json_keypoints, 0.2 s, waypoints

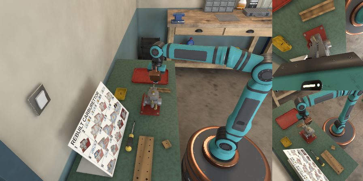R 607 -13 156, -1 10 -99, -99 -12 0, 8. Camera 337 846 871, 33 -67 -66, -91 -41 -4
{"arm": {"points": [608.2, -25.7, 275.1, 620.9, -11.8, 155.7, 593.0, -15.0, 155.7]}}

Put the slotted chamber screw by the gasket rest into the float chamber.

{"arm": {"points": [607.7, 38.4, 278.7, 626.0, 22.4, 160.4, 599.5, 15.2, 160.5]}}
